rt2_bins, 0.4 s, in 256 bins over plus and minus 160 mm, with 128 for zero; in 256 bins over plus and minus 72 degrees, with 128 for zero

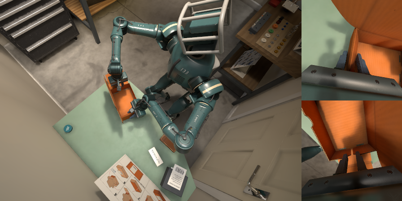R 456 -109 74, 1 1 -100, 100 -3 1, 25. L 466 97 40, 56 -3 -83, -3 -100 1, 29. Base. Camera 517 336 981, -22 -27 -94, -90 43 8

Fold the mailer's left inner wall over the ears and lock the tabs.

0 128 128 128 128 128 128 196 128 128 127 128 128 128 208 128 128 128
